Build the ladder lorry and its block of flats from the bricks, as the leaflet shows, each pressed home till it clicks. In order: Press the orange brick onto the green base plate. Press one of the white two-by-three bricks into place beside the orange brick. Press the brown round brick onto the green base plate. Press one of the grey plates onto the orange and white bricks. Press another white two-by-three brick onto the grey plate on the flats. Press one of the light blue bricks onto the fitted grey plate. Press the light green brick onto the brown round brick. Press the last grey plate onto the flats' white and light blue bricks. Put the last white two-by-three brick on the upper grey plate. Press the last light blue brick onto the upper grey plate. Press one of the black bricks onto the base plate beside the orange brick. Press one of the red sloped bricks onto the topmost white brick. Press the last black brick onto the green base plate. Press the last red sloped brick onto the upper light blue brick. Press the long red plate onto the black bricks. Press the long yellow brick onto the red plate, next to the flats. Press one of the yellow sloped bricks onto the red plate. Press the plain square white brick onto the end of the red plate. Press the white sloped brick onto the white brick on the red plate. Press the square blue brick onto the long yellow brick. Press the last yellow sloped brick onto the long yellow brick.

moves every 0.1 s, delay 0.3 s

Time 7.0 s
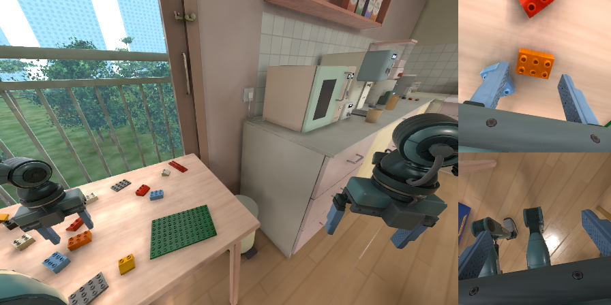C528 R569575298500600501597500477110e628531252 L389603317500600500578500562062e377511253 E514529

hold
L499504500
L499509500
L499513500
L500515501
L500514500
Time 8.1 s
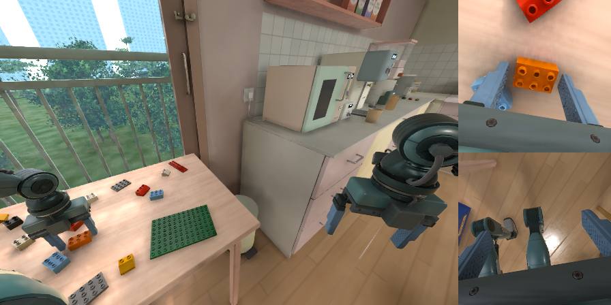C528 R569575298500600501597500477110e628531252 L389612317500600500578500562062e375515256 E514529

L500499500500500500460
L500499500500500500460
L500500500500500500460
L500500500500500500460
L500500500500500500490
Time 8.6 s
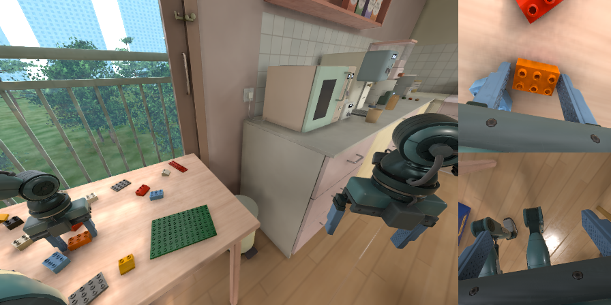C528 R569575298500600501597500477110e628531252 L389612317500600500578500562054e375516256 E514529

L500500500500500500490
L500500500500500500490
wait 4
L500494500
L500486500
L500477501
L500472500
L500474500
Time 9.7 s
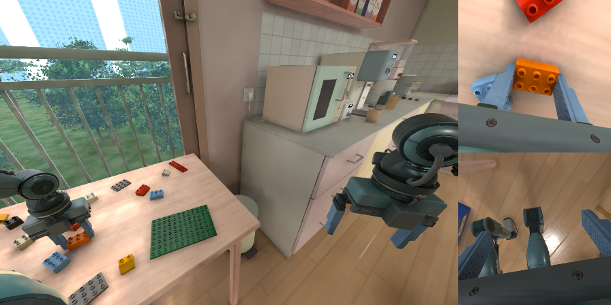C529 R569575298500600501597500477110e628531252 L389610317500600500578500562046e376515256 E514529

L500479500
L500487500
L499492500
hold
hold
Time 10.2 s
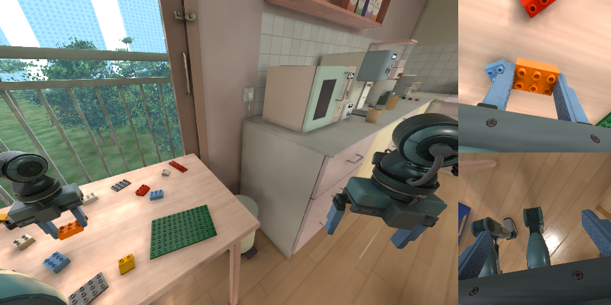C528 R569575298500600501597500477110e628531252 L389598317500600500578500563046e378509251 E514529

hold
hold
Le496508497
Le491519494
L500500501e489524493
Le491523495
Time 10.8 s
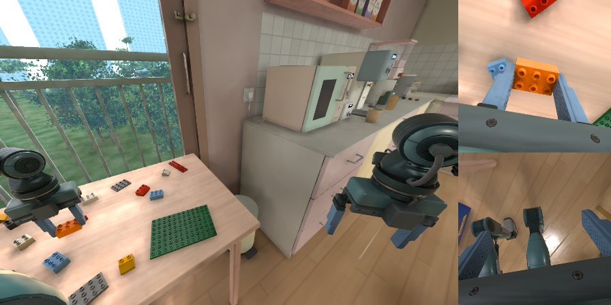C528 R569575298500600501597500477110e628531252 L389597317500600500578500562046e378509251 E514529

Le492523494
L501499500e493523495
Le494522496
Le495520497
Le496518498
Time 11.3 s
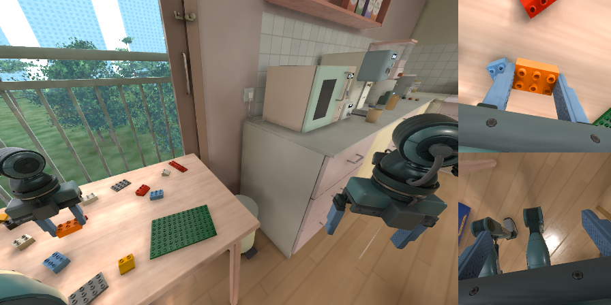C528 R569575298500600501597500477110e628531252 L389597317500600500578500563046e373520247 E514529

Le496519497
L499500500500500501500e497518499
Le497518498
L500499501e498516500
L500499501e499514501
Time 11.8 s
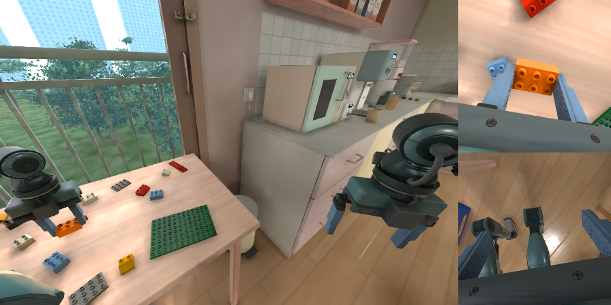C528 R569574298500600501597500477110e628531252 L389597317500600500578500563046e370532245 E514529

Le499514500
Le499514500
Le499514500
hold
hold
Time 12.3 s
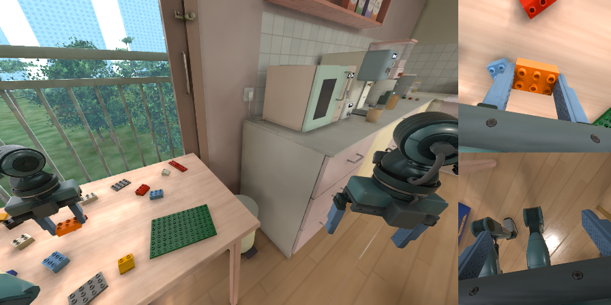C528 R569574298500600501597500477110e628531252 L389596317500600500578500562046e369539245 E514529

hold
L502491498500502500500
L507482495500505500500
L518479488500513500500
L529481480500521500500e499503491
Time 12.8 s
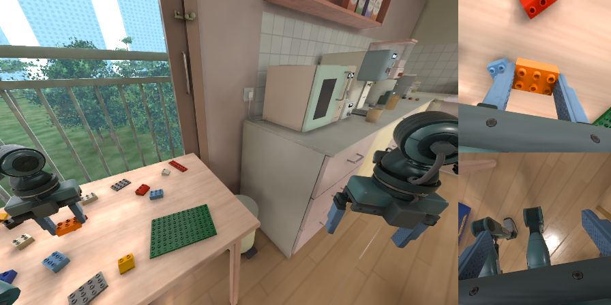C529 R569574298500600501597500477110e628531252 L389595316500600500579500562046e369541245 E514529

L538487473500528500500e500504490
L544493469500532500500e500503492
L546498470499534500500e501502499
L546499476499535500500
L545500486499535499500
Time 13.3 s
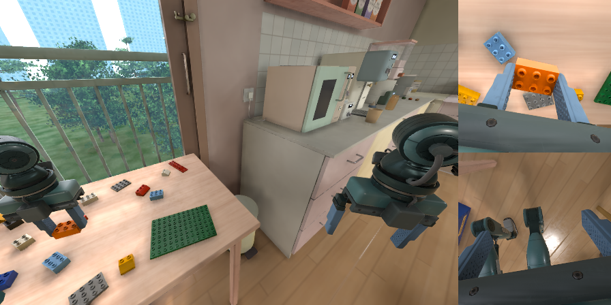C528 R569575298500600501597500477110e628531252 L405588306500600501596500527046e370543241 E514529

L543500496499535499500
L541501508499535499500
L539501519500535500500
L536501531500535500500
L534501540500535500500
